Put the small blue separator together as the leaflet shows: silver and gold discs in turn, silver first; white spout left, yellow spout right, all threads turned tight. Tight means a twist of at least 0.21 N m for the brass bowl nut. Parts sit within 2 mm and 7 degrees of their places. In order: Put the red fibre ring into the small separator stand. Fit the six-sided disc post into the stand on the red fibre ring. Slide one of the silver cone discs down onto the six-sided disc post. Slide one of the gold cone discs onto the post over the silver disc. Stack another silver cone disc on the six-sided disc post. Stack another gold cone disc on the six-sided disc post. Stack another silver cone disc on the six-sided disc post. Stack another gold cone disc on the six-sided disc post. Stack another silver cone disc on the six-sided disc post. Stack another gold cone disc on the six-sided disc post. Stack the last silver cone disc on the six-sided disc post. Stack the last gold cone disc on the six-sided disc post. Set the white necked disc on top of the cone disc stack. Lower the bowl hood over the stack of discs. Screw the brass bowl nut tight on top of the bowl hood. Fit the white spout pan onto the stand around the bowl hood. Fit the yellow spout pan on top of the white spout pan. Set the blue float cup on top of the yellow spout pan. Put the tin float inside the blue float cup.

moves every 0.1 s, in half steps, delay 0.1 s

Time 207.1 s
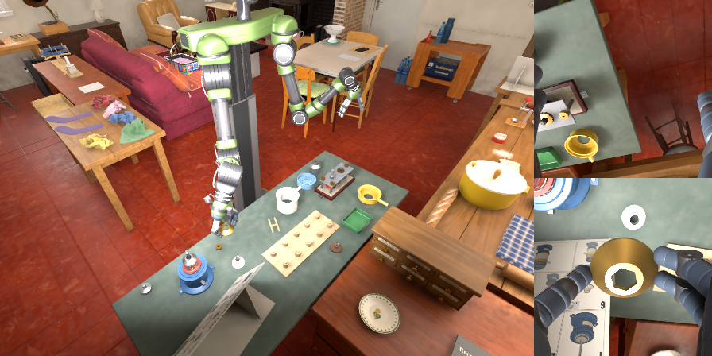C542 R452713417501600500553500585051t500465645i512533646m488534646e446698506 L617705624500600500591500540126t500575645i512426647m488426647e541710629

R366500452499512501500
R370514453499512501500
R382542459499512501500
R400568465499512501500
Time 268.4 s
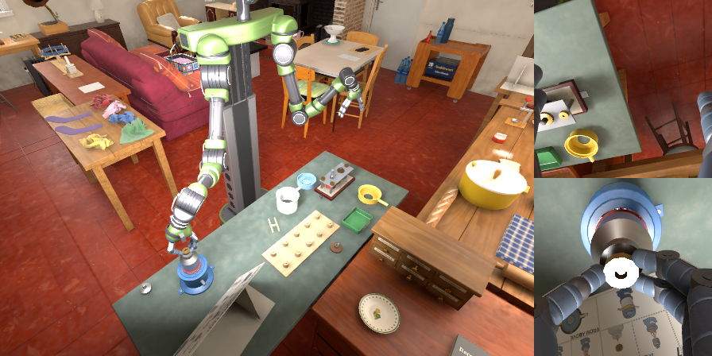C542 R414727403501600500581499558020t500478644i512516646m488514645e433692497 L617705623500600500591500540126t500575645i512426647m488426647e541710629

R499496504501646501500
R499496504501636501500t500510497i500493498m500495498
R499496504501596501500t500503499i500498499m500498499
R500496506501544501500t500499500i500501500m500501500
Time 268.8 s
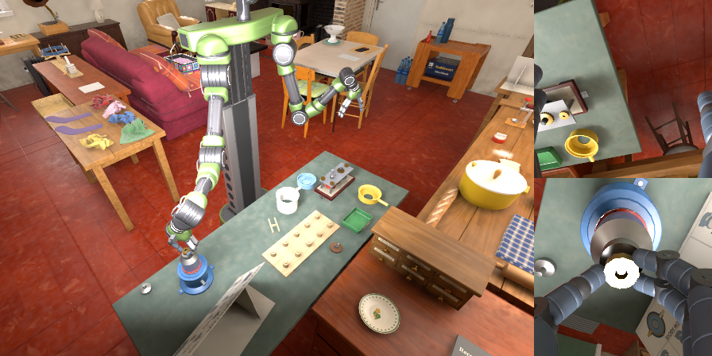C542 R414727402501600499598499479020t500478644i512516646m488514645e434680485 L617705623500600500591500540126t500575645i512426647m488426647e541710629

R500496506501470501500t500498500i500502500m500502500
R500498506500412500500t500498500
R500498506500374500500
R499496504499362501500
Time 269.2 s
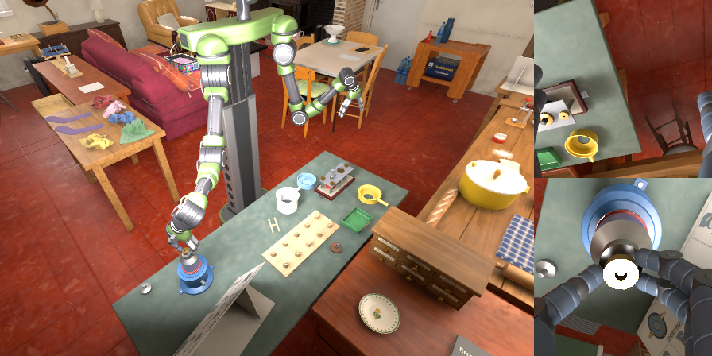C542 R414727403501600500599499487025t500476644i512518646m488517646e434680485 L617705624500600500591500540126t500575645i512426647m488426647e541710629

R497496503499358501500
R497498503499358501500
R499498501499358501500
R497498503497366500500i500501500m500501500
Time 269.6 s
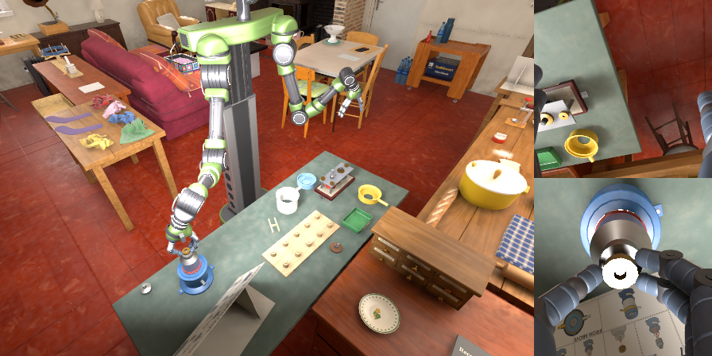C542 R414727403500600501577499564026t500475644i512519646m488517645e434691496 L617705624500600500591500540126t500575645i512426647m488426647e541710629

R499496501497404500500
R497496503497448500500
Ri500502500m500502500
Rt500501500i500503500m500504500
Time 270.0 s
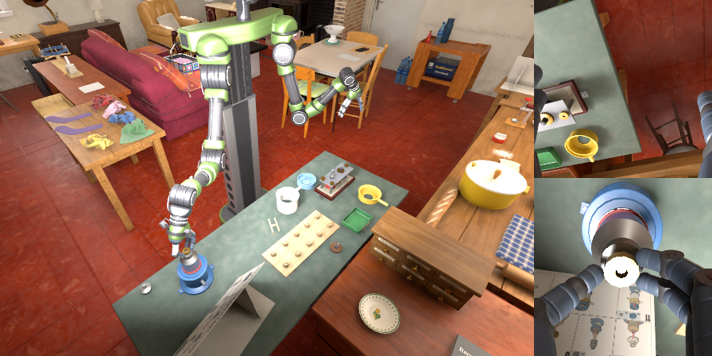C542 R414727403500600500535500594027t500475644i512519646m488518645e431695502 L617705624500600500591500540126t500575645i512426647m488426647e541710629

Rt500501501m500504501
R500498503500500500500i500503501m500504501
Rt500503501i500496501m500497501
Rt500504500
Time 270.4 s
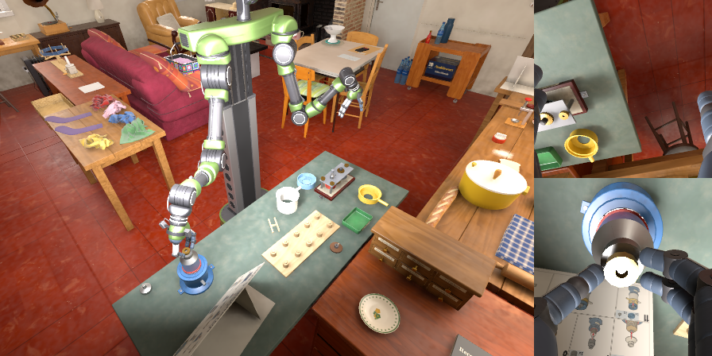C542 R414727403500600500534500594030t500476645i512523646m488522646e431695502 L617705623500600500591500540126t500575645i512426647m488426647e541710629

R500500503500526500500t500502500i500499500m500499500
R500500503501570499500t500503499i500499499m500499499
R500500503501612499500t500508497i500496498m500496498
R500498503500634500500t500513495i500491497m500492497
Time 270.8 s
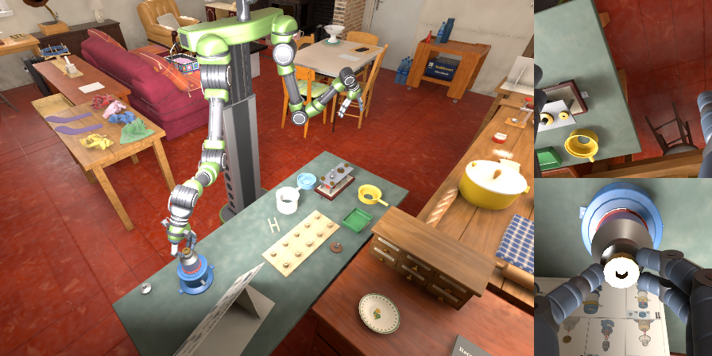C542 R414727403500600500546500589026t500477646i512520647m488520646e431695501 L617705624500600500591500540126t500575645i512426647m488426647e541710629

R499498504500642503500t500515495i500491497m500492498
R502496504500644503500t500515495i500491497m500493498
R500494506500644503500
R502494504501644501500
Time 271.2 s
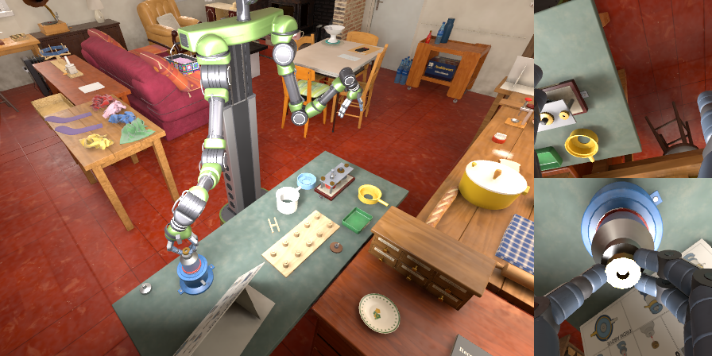C542 R414727402501600500598499520020t500479645i512517646m488516645e434688493 L617705623500600500591500540126t500575645i512426647m488426647e541710629

R500494506501620501500t500507498i500495499m500497499
R500494506501574501500t500499500i500499500m500500501
R502496507501508501500t500498500i500501500m500501500
R503496506500440500500t500498500i500502500m500502500
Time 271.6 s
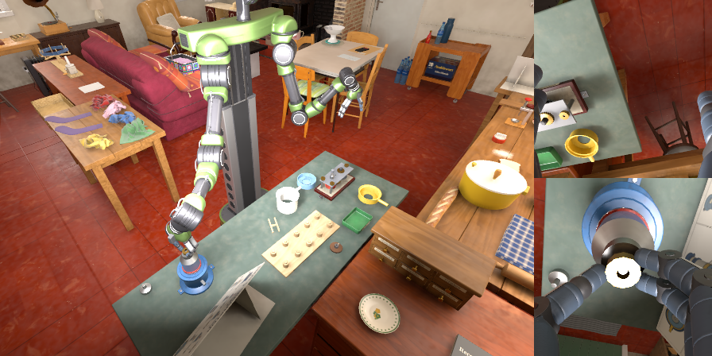C542 R414727402500600499592499461022t500479645i512518646m488517645e434677482 L616705623500600500591500540126t500575645i512426647m488426647e541710629

R503498506500390500500
R500498503500366500500
R497498503499358501500
R497498503499358501500
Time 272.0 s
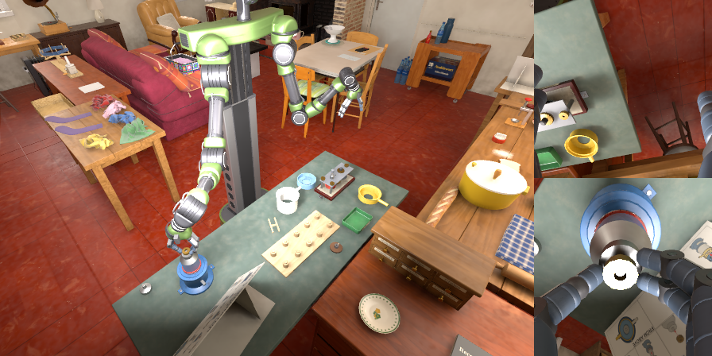C542 R414727403501600500598499517027t500476645i512520646m488519646e435685489 L617705624500600500591500540126t500575645i512426647m488426647e541710629

R500498503499358501500
R500496503499358501500
R497496503499382501500m500501501
R497496503497428500500t500506499i500496499m500498500
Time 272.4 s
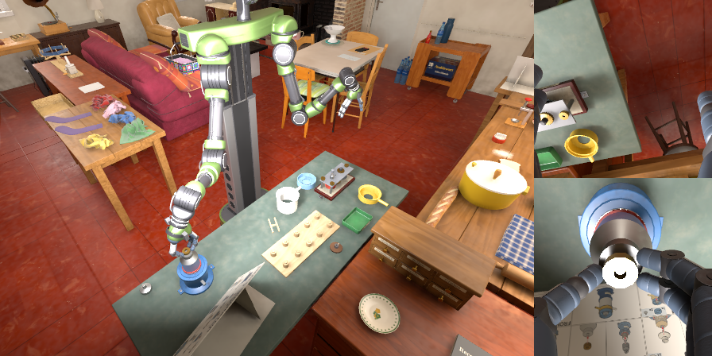C542 R414727403500600501554499584027t500475645i512520646m488519646e432694499 L617705623500600500591500540126t500575645i512426647m488426647e541710629

R497498503497494500500t500511497i500492498m500493498
R500498503499560499500t500514495i500490497m500490497
R502498504500608500500i500491497
R502498504500634500500t500513496i500490497m500492498
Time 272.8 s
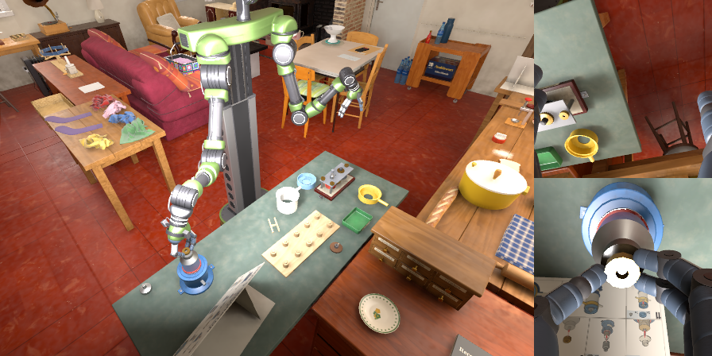C542 R414727403500600500546500589021t500478644i512517646m488516645e431695501 L617705624500600500591500540126t500575645i512426647m488426647e541710629

R502498504501644501500m500493498
R500496503501646501500
R499496504500646503500t500514495
R499496504500646503500
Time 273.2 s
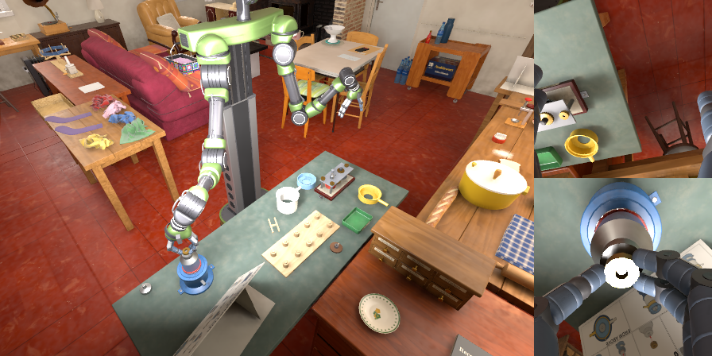C542 R414727403502600500598498520020t500478644i512516646m488515645e434688493 L617705623500600500591500540126t500575645i512426647m488426647e541710629

R500496506502620504500t500507498i500495499m500497499
R500496506503574503500t500499500i500499500m500499500
R500498506501508501500t500498500i500501500m500501500
R500498506500440500500t500498500i500502500m500502500
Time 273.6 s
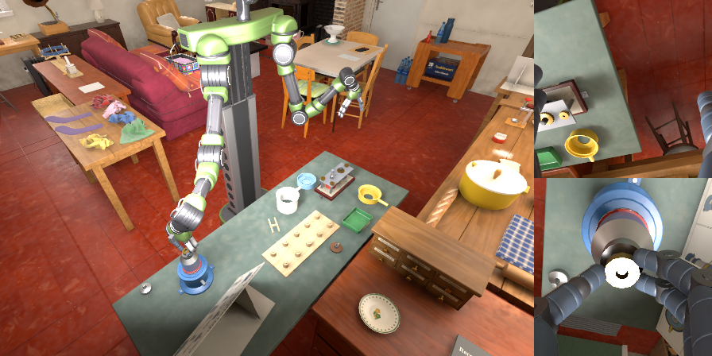C542 R414727402500600500592500460023t500477645i512517646m488516646e434677482 L617705623500600500591500540126t500575645i512426647m488426647e541710629

R500498506500390500500
R499496504500366500500
R499496504500358500500
R497498503499358501500
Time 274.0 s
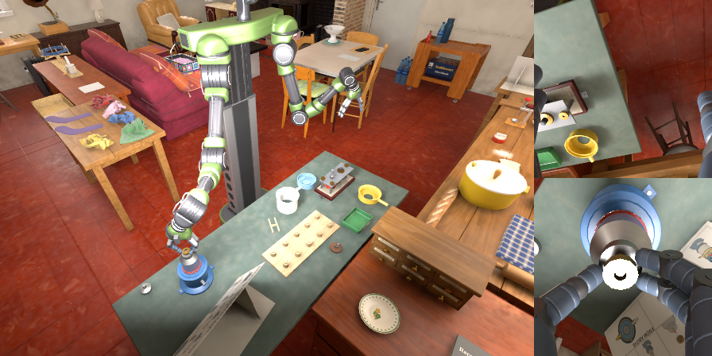C542 R414727403501600501598499517026t500475645i512519646m488518646e435685489 L617705624500600500591500540126t500575645i512426647m488426647e541710629

R499498501499358501500
R499498501497358500500
R497496503497382500500t500503501i500499501m500500501
R497496503497428500500t500500501i500499500
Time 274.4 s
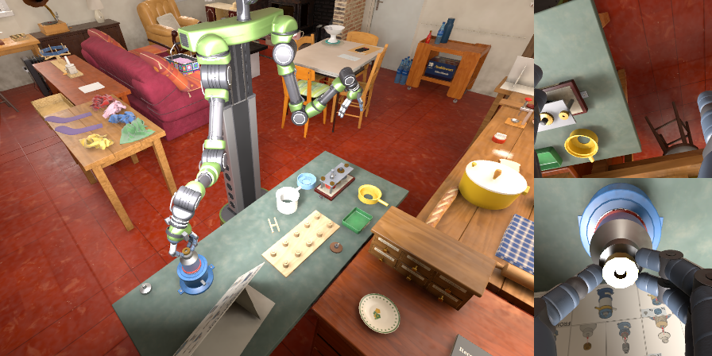C542 R414727403500600501554499584026t500475645i512519646m488518646e432694499 L617705624500600500591500540126t500575645i512426647m488426647e541710629

R497496503497494500500t500505499i500496499m500497499
R500498503500562500500t500510496i500492497m500493497
R500500503500610500500t500515494i500488496m500488496
R501498501500634500500t500514495m500490497
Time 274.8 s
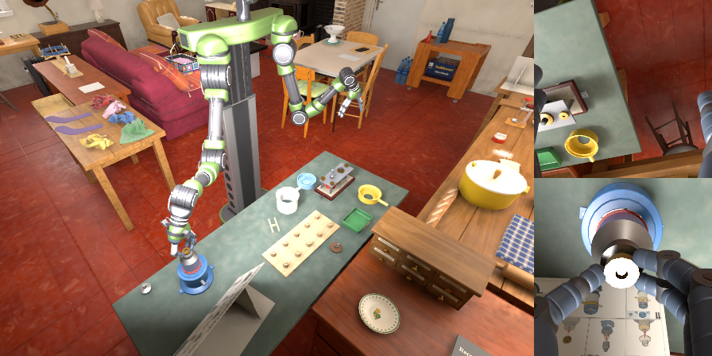C542 R414727403500600500546500589022t500477645i512517646m488516645e431695501 L617705624500600500591500540126t500575645i512426647m488426647e541710629

R500496503499642501500
R500496503500644503500
R500496503500644503500
R500496503501644501500t500513496
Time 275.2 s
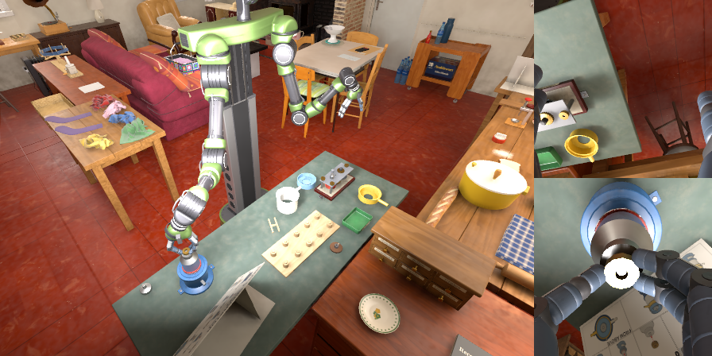C542 R414727403501600500595499530020t500478644i512516646m488515645e434688493 L617705623500600500591500540126t500575645i512426647m488426647e541710629

R499496504501618501500t500507498i500495499m500496499
R499496504501574501500t500501500i500500501m500501500
R500496506501506501500t500499500i500501500m500501500
R500498506500438500500t500498500i500502500m500501500
